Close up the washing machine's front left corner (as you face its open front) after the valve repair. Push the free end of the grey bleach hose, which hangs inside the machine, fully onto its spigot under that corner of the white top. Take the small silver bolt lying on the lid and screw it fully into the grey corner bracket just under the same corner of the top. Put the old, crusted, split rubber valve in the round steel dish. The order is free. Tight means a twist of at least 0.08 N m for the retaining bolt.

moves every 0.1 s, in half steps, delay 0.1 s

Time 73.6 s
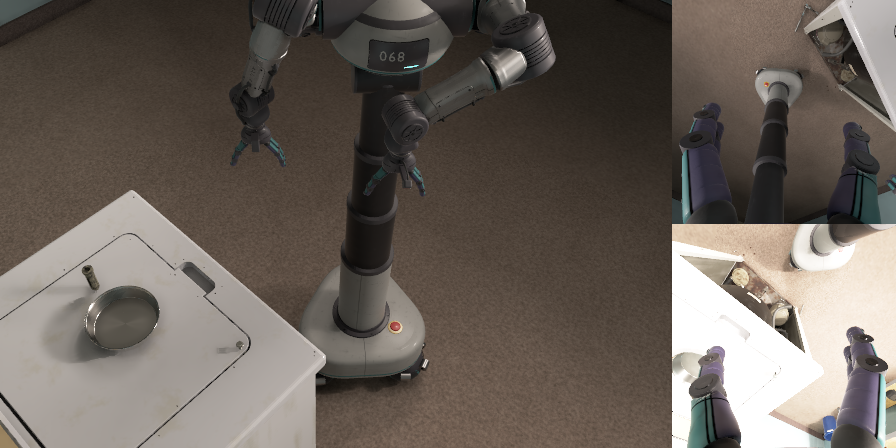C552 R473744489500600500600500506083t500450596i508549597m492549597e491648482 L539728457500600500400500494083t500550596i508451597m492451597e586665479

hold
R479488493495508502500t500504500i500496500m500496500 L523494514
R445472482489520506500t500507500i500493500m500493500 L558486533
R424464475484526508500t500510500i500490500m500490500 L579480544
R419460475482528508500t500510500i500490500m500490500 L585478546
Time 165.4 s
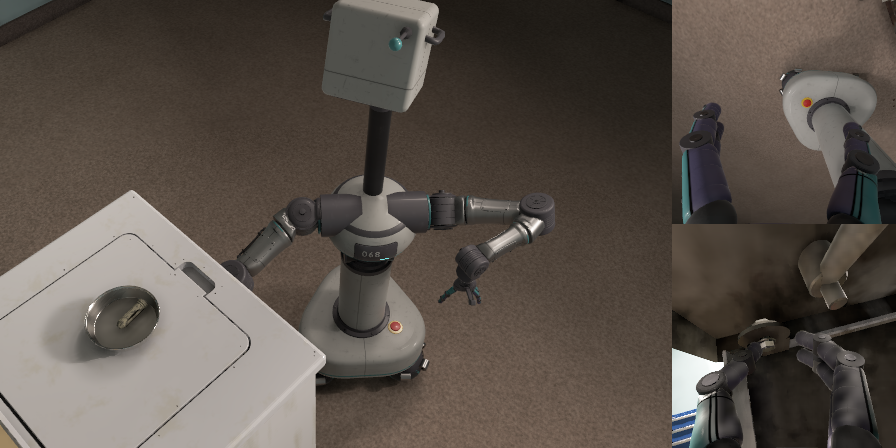C552 R483826413535426443430520431024t500478597i508513597m492514597e450854490 L595869487500600500400500494083t500550596i508451597m492451597e640821520

R527496513t500510498
R530498495t500506499
R516498476t500501500
R489500485t500498501e509506493
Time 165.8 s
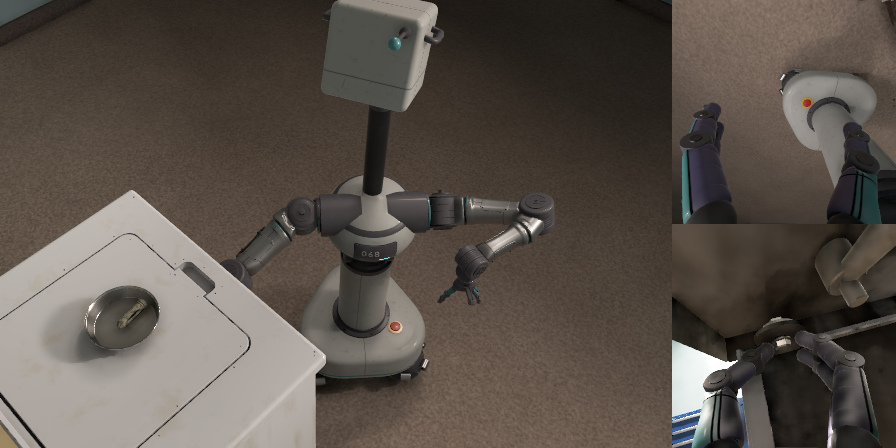C552 R487826413534425443430521431014t500488595i508513597m492514597e452854488 L595869487500600500400500494083t500550596i508451597m492451597e640821520

R466498503
R466498508
R478494511
R503494514t500510498
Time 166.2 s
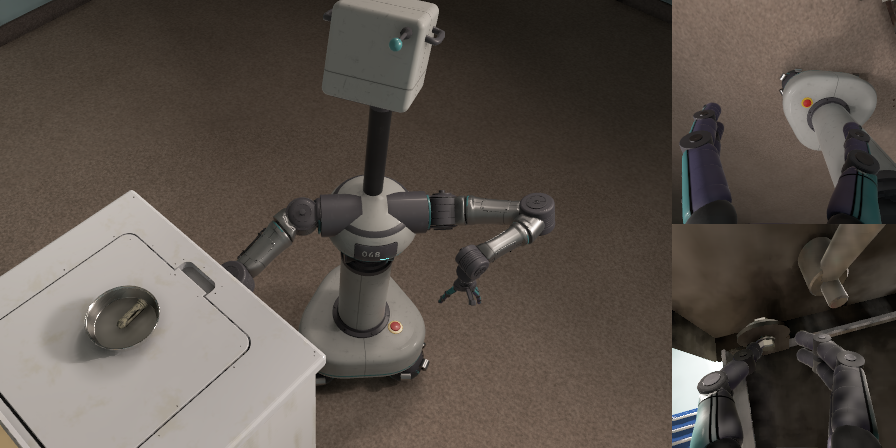C552 R483826413535426443430520431025t500478598i508513597m492514597e450855490 L595869487500600500400500494083t500550596i508451597m492451597e640821520

R527494513t500510498
R530496495t500507498
R516498476
R489500485t500499500
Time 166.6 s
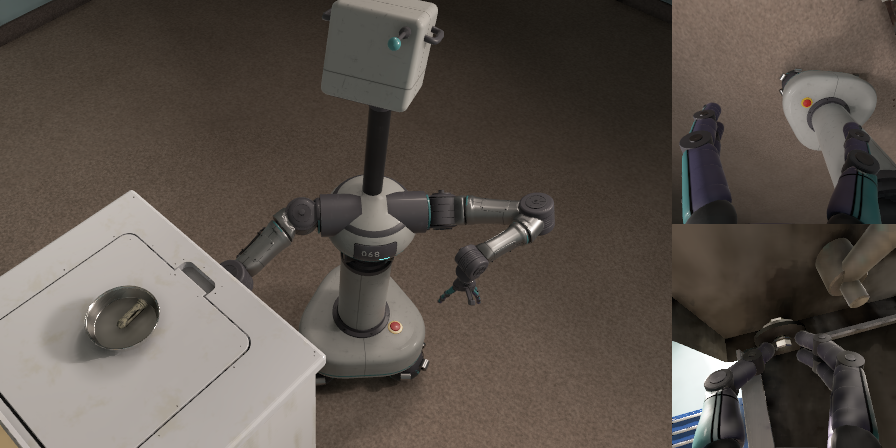C552 R487826413534425443430520431014t500488595i508513597m492514597e452855488 L595869487500600500400500494083t500550596i508451597m492451597e640822520

R466500503
R466498510
R478494511
R503494514t500510498
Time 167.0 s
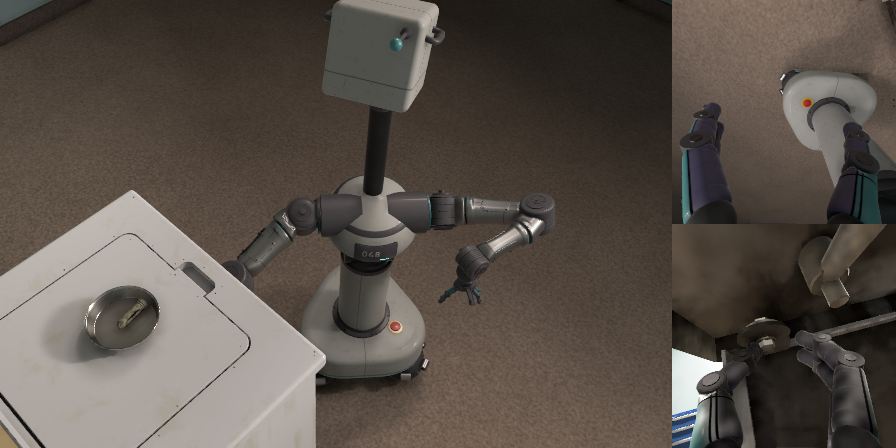C552 R483826413535426443430520431024t500478597i508513597m492514597e450854490 L595869487500600500400500494083t500550596i508451597m492451597e640821520

R525494513t500510498
R528498494t500507499
R518500477
R488500486t500499500
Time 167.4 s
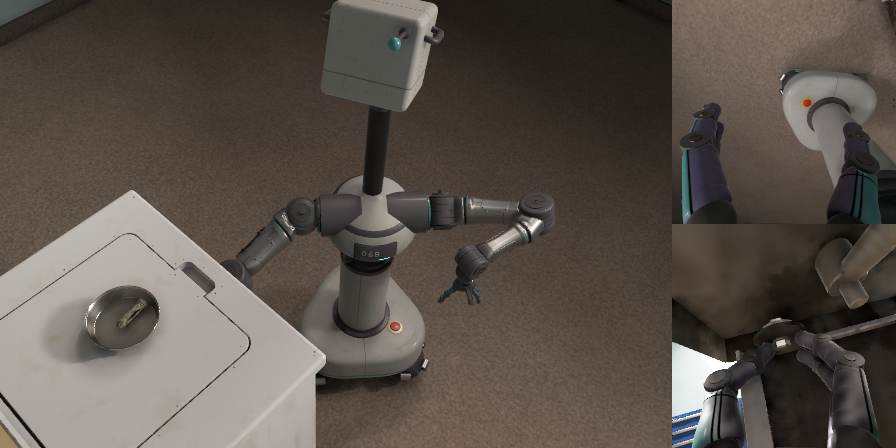C552 R487826413534425443430520431014t500489595i508513597m492514597e452855488 L595869487500600500400500494083t500550596i508451597m492451597e640822520

R464498503t500497501
R466498510t500499500e485502515
R478494511t500505499
R503492514t500510498
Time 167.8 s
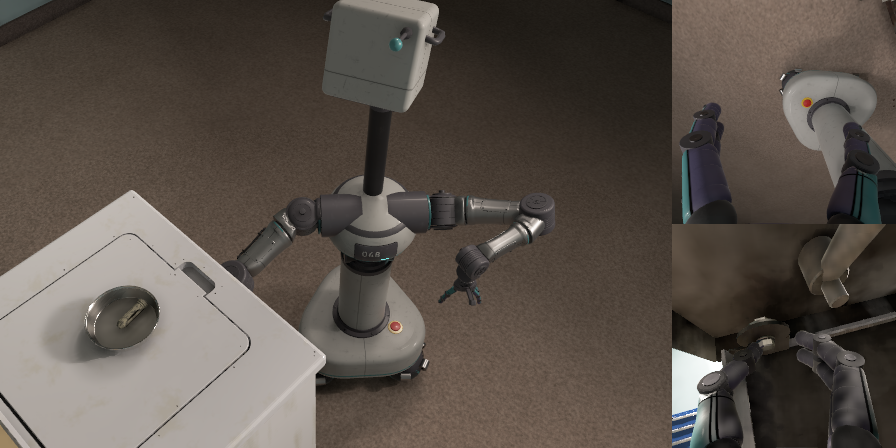C552 R483826413535426443430520431024t500478597i508513597m492514597e450855490 L595869487500600500400500494083t500550596i508451597m492451597e640822520

R527494513t500510498
R528496494t500507498
R516498476
R488500486t500499500
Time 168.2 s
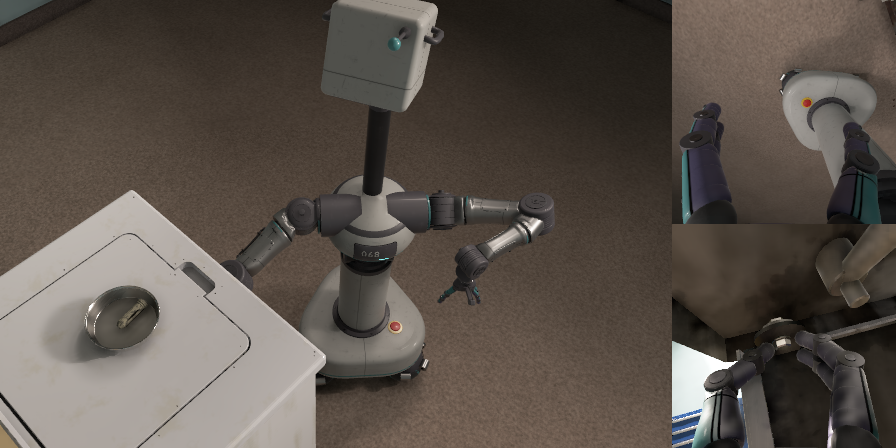C552 R487826413534425443430520431014t500488595i508513597m492514597e452855488 L595869487500600500400500494083t500550596i508451597m492451597e640822520

R466500503
R466498510
R478494511t500506499
R503494514t500510498
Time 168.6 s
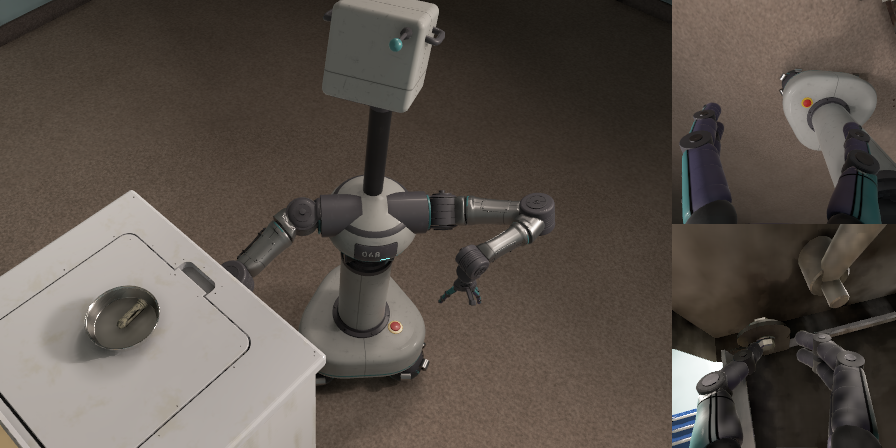C552 R483826413535426443430520431024t500478597i508513597m492514597e450854490 L595869487500600500400500494083t500550596i508451597m492451597e640822520

R525494513t500510498
R528496494t500507499
R518498477
R488500486
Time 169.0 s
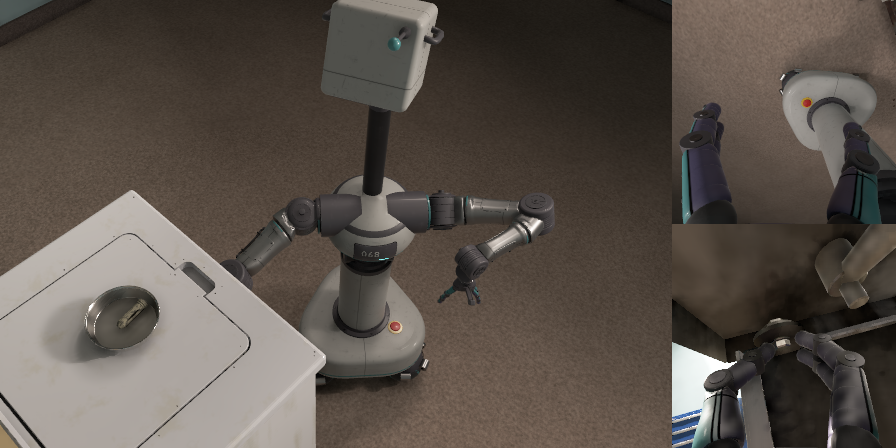C552 R487826413534425443430520431014t500489595i508513597m492514597e452854488 L595869487500600500400500494083t500550596i508451597m492451597e640822520

R464500503t500499500
R466498510t500500499
R476494512e488502512
R501492513t500510498e494506510
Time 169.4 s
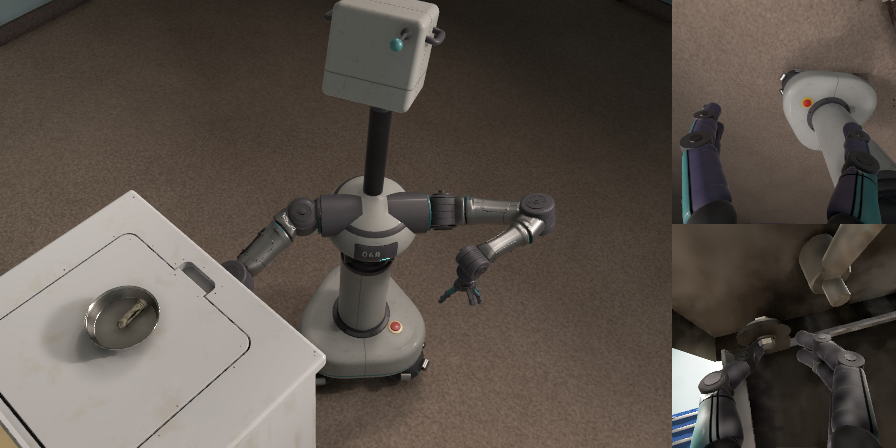C552 R483826413535426443430520431024t500478597i508513597m492514597e450854490 L595869487500600500400500494083t500550596i508451597m492451597e640822520

R525494513t500511498e501508503
R530496495 L502500501
R518498477
R488500486t500501500
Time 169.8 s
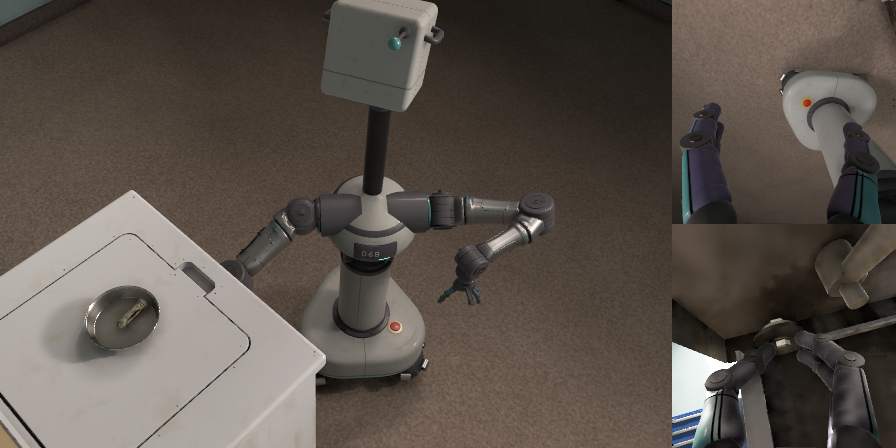C552 R487826413534425443430520431013t500489595i508513597m492514597e452855488 L595869487500600500400500494083t500550596i508451597m492451597e640821520

R464500503t500499500
R466498510
R476494510
R501492513t500511497
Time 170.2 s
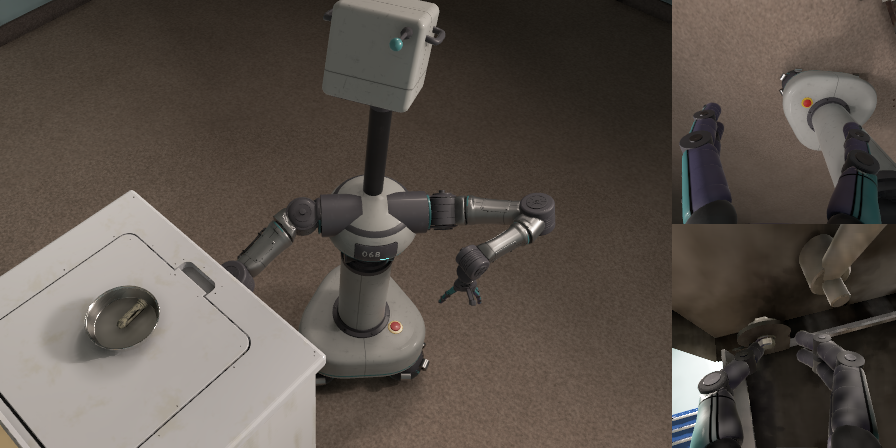C552 R483826413535426443430520431024t500479597i508513597m492514597e450854490 L596869487500600500400500494083t500550596i508451597m492451597e640821520

R524494514t500511497
R526496500t500508498
R519498484t500502500
R510500487t500498501
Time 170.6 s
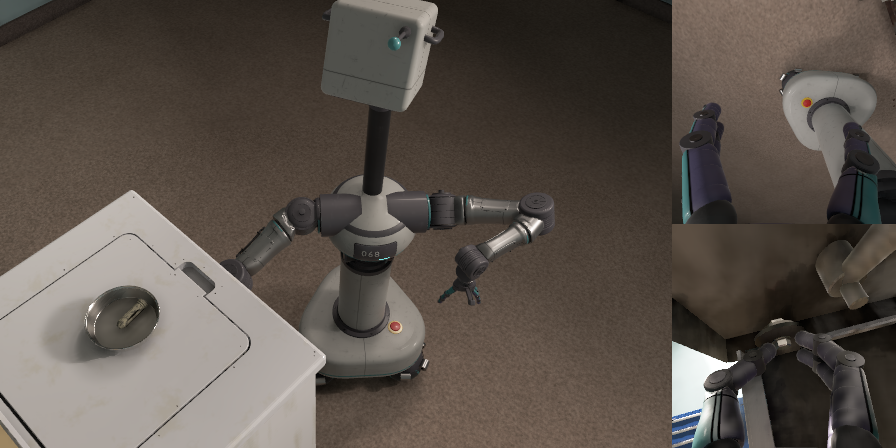C552 R487825414534425443430520431013t500489594i508513596m492514597e451855489 L595869486500600500400500494083t500550596i508451597m492451597e640821520

R502500494t500496501
Rt500496501
hold
R497498501
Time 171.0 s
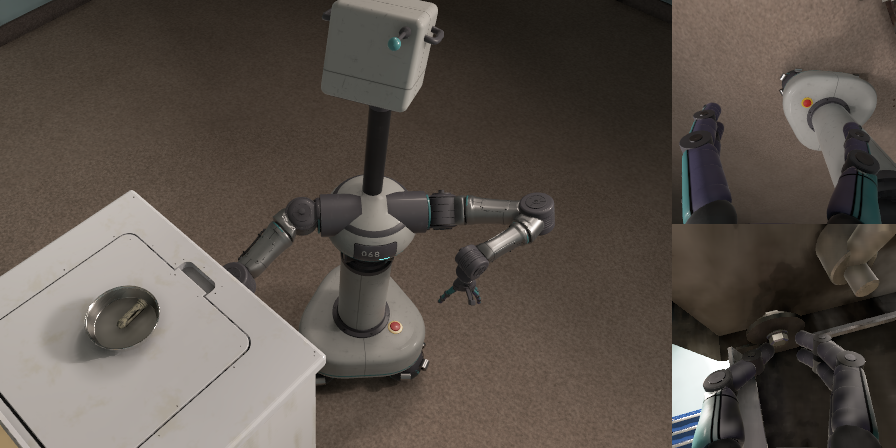C552 R488826412534425443430521431015t500487595i508513596m492514597e452855488 L595869487500600500400500494083t500550596i508451597m492451597e640822520

R481498503t500497501
R465498505
R470496505
R482494508
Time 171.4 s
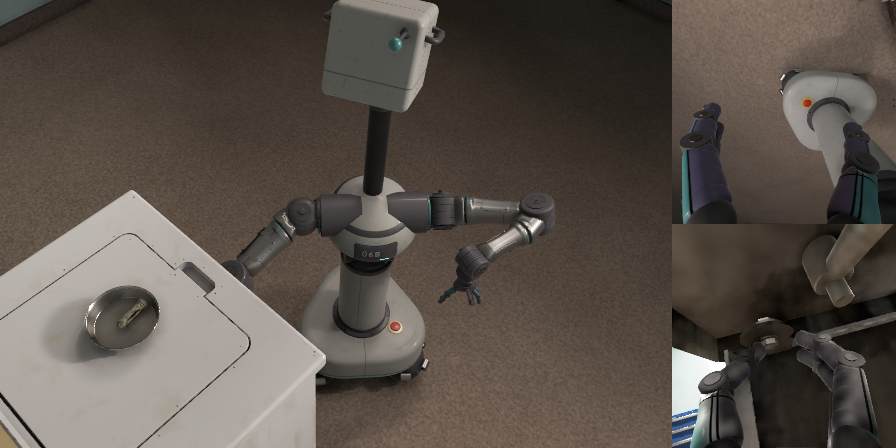C552 R483826413535426443430520431023t500479597i508513596m492514597e450854490 L596869486500600500400500494083t500550596i508451597m492451597e640821520

R505492513t500507499e495506507
R527494513t500507499e501512503
R530496495t500504500
R518498477
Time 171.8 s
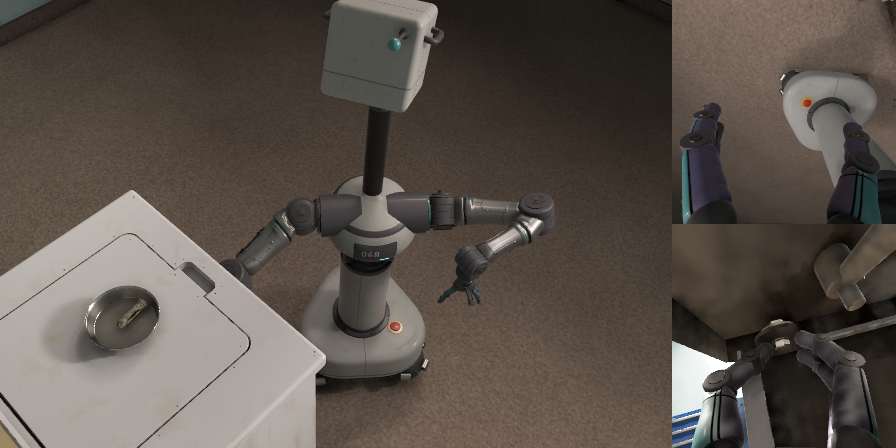C552 R487826414534425443430520431015t500488595i508513596m492514597e451855490 L595869486500600500400500494083t500550596i508451597m492451597e639822520

R489498485
R465498501t500499501
R466496508t500499500
R478492511
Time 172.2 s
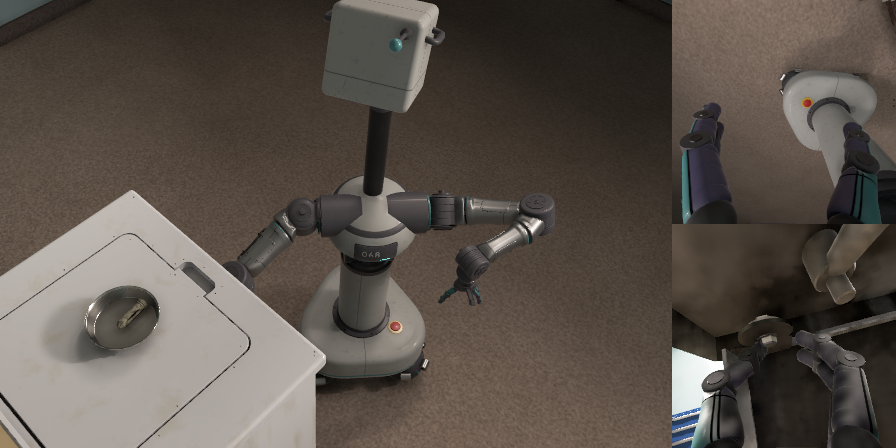C552 R484826413535426443430520431023t500479598i508513596m492514597e450854489 L596869486500600500400500494083t500550596i508451597m492451597e640822520

R502492516t500508498
R524492516t500510498
R528494496
R518498477
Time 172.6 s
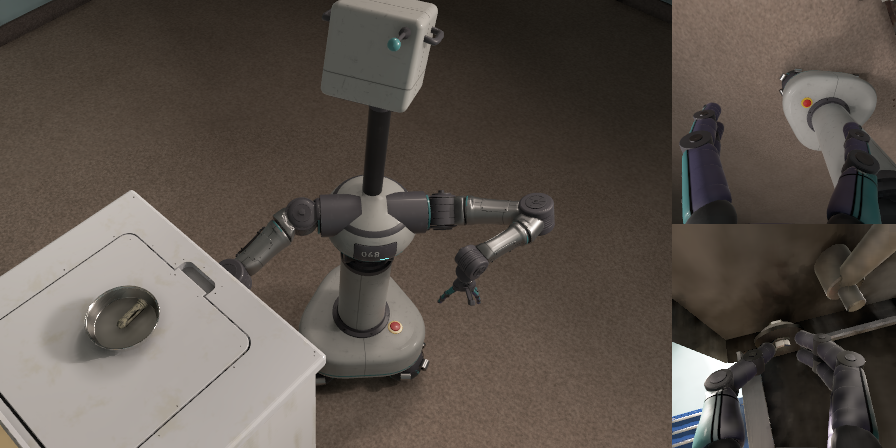C552 R487825414534425443430520432013t500490595i508513596m492514597e450855490 L595869486500600500400500494083t500550596i508451597m492451597e639822520

R489498485
R464498503t500499500
R466498510t500499500
R476494512
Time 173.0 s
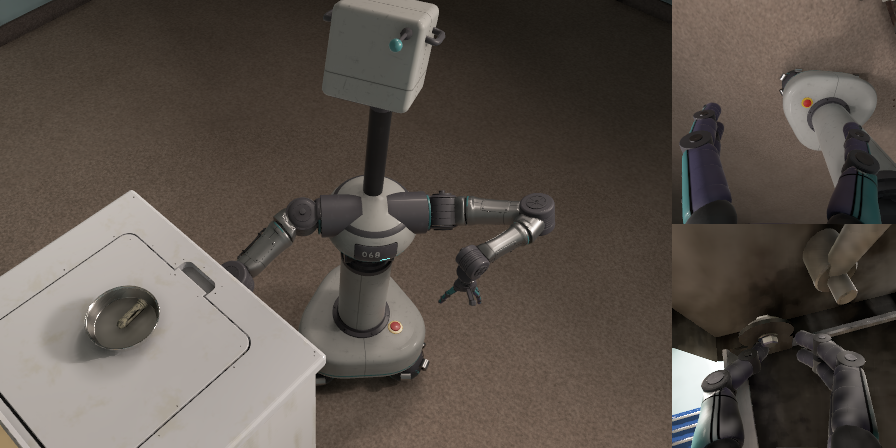C552 R484826413535426443430520431023t500480597i508513596m492514597e450854490 L596869486500600500400500494083t500550596i508451597m492451597e640822520

R503492514t500508498e494506508 L497498501
R527492513t500509498e503514503
R528496494t500506499e515510489
R516498476t500501500e522500479
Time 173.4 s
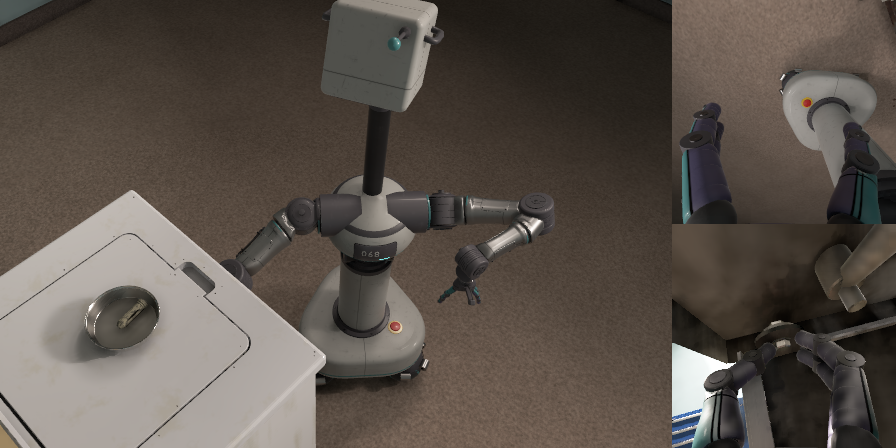C552 R487825414534425443430520431013t500489595i508513596m492514597e451855490 L595869487500600500400500494083t500550596i508451597m492451597e640821520

R489498485 L500500500
R466498503t500499501
R466498510t500499500
R476494510t500505499
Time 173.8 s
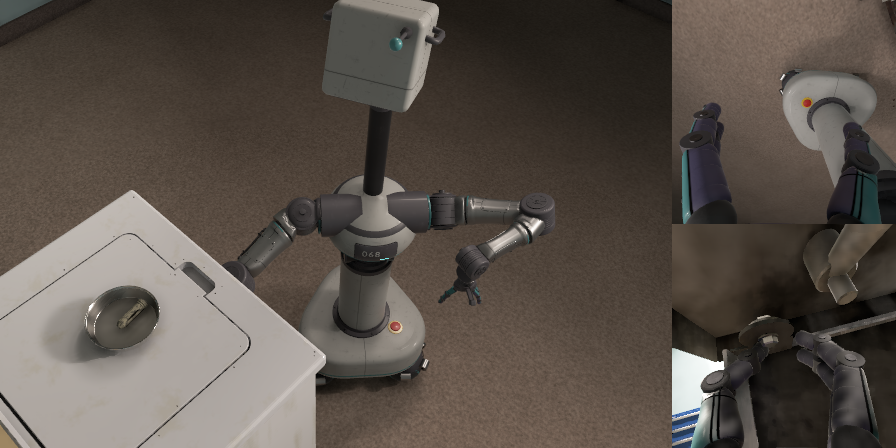C552 R484826413535426443430520431022t500480597i508513596m492514597e451854490 L596869487500600500400500494083t500550596i508451597m492451597e640821520

R501492513
R524492514t500510498
R528494496t500507498
R518498477
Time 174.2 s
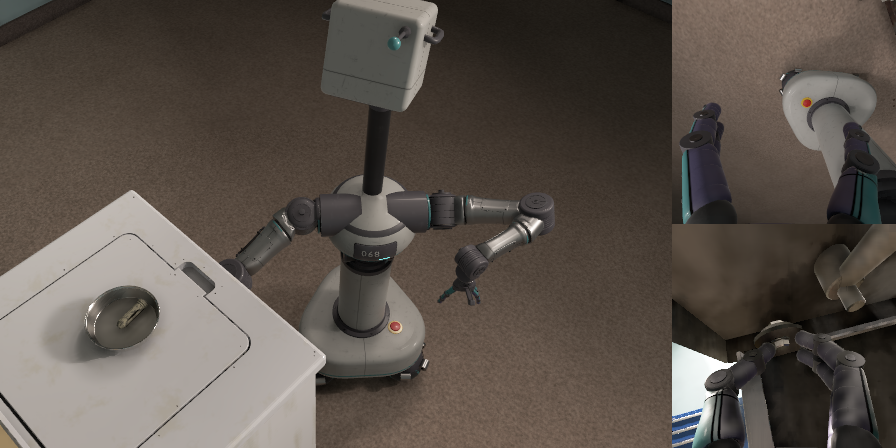C552 R487825414534425443430520431013t500490595i508513596m492514597e451855490 L595869487500600500400500494083t500550596i508451597m492451597e639821520

R489498485t500499500
R466498503
R466496510t500499500
R476494512t500504499
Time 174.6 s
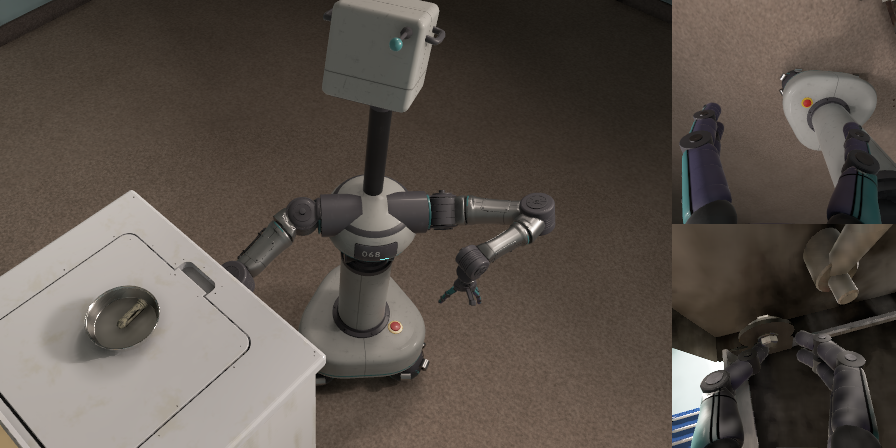C552 R484826413535426443430520431022t500480597i508513596m492514597e450854489 L596869486500600500400500494083t500550596i508451597m492451597e640821520

R500492515t500508499
R525492513t500509499e501510503 L500500500
R528494494t500505499 L502500501
R518498477t500501500
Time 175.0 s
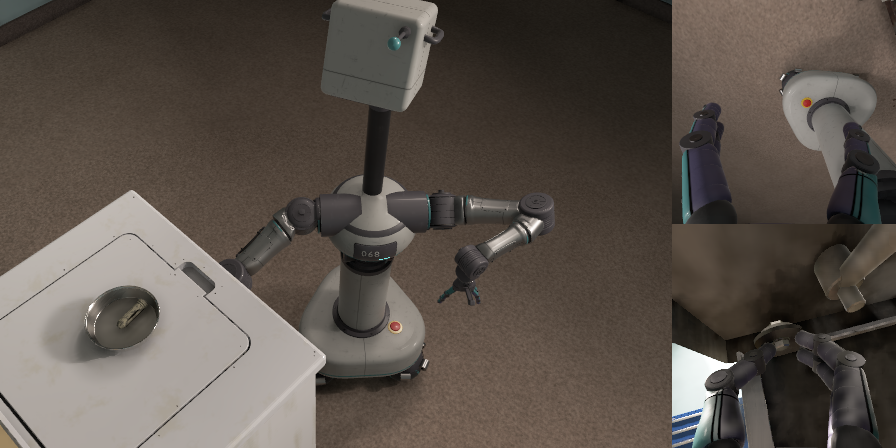C552 R487825414534425443430520431012t500490595i508513596m492514597e451855490 L595869486500600500400500494083t500550596i508451597m492451597e639821520

R489498485t500499501
R466498503t500498501
R466496510
R476492512t500504499
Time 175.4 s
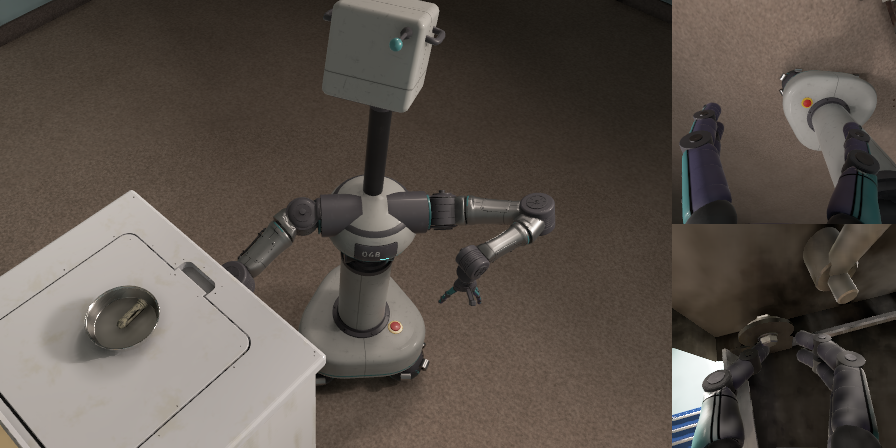C552 R485826412535426442430520431023t500480598i508513596m492514597e451854489 L596869486500600500400500494083t500550596i508451597m492451597e640821520

R497490518t500508498
R522492515t500509498
R526494500t500506498
R519496484501500498500
